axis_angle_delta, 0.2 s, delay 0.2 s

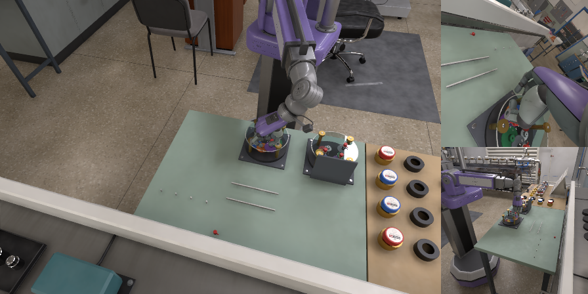R 564 213 100, -1 0 -100, 63 -77 -1, 4, tips 17 31 104, 18 64 105, 6 36 87, -9 31 78, -18 32 69. Base. Camera 1148 443 852, -52 -37 -77, -54 84 -4

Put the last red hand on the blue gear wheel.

position: 12.8 -0.2 0.0; rotation: -0.04 -0.03 1.00 8.9; gripper: 0.4; thumb: 0.0 0.0 0.0; index: 0.0 0.0 0.0; middle: 0.1 0.0 0.0; ring: -0.1 0.0 -0.1; little: 0.0 0.0 0.0
base: 0.0 0.0 0.0
